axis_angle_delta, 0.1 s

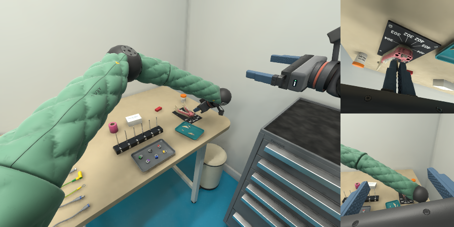R 650 -165 1234, 71 70 -7, 70 -68 23, 110. L 962 22 870, 41 60 -69, -86 50 -8, 5. Camera 150 13 1365, 82 17 -55, 20 -98 -1

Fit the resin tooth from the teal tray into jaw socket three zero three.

right position: 0.0 0.0 0.0; rotation: -0.71 -0.71 0.00 0.1
left position: 0.1 0.0 -0.5; rotation: 0.44 0.58 -0.68 7.4; gripper: 0.7
